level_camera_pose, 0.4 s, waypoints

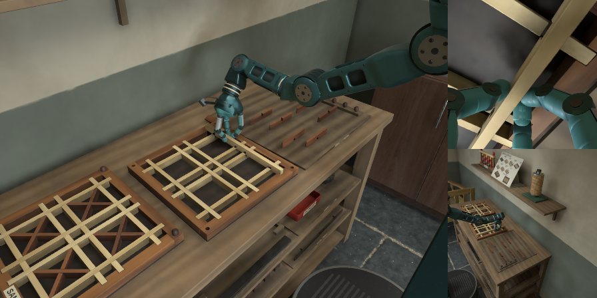R 16 697 1008, 3 100 -9, 72 4 69, 6, tips 0 -21 152, 6 3 150, -6 3 150. Base. Camera 745, 0 60 80, 100 0 0
R504674502503600491572504569006t500500500i500500500m500500500 B500500500

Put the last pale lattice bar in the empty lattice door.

R504676502503600491572504569009t500523488i478487482m522487482
